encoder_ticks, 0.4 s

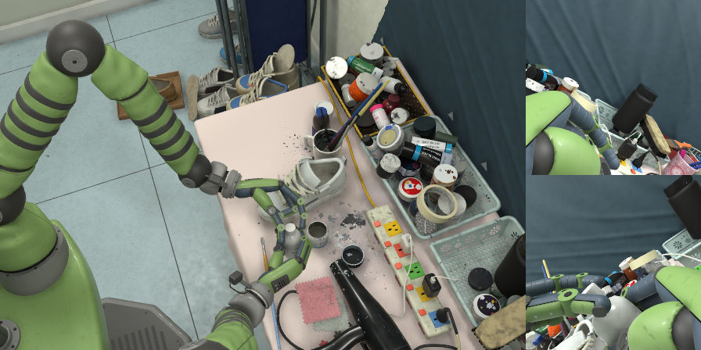R joints 4 52 9 125 -26 -64 49, 629 21 875, 31 90 -31, 95 -28 14, 16, tips 17 30 148, 23 66 143, 6 58 143. L joints -8 39 -4 125 -32 -52 65, 638 -5 939, 23 -90 -38, -97 -21 -10, 23, tips 16 -13 146, 15 -68 144, 6 -35 76. Torso joints 416. Camera 470 -564 2106, 11 52 -85, 94 -32 -7
2096,2639,2153,3473,1753,1318,2611,16,17,30,148,23,66,143,6,58,143,1954,2494,2005,3471,1687,1457,2792,23,16,-13,146,15,-68,144,6,-35,76,416

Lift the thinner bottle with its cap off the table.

2165,2632,2152,3366,1376,1458,2819,1,21,54,144,21,46,138,6,56,142,2054,2521,2050,3332,1259,1517,3036,23,15,-13,146,15,-68,144,6,-34,78,415
